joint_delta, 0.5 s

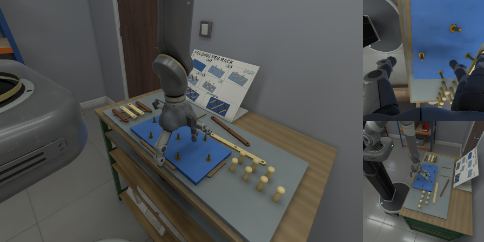R joints 12 43 6 134 -98 10 94, 433 -58 84, 7 -8 -99, 99 -14 8, 137, tips 0 -82 176, 30 125 157, 0 79 178, -30 125 157. Torso joints 925. Base. Camera 67 -306 493, 69 46 -56, 59 -80 6

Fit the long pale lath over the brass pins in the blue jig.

R601485575461724551193466t500514500i500500500m500478500r500499501 T499 B500500500
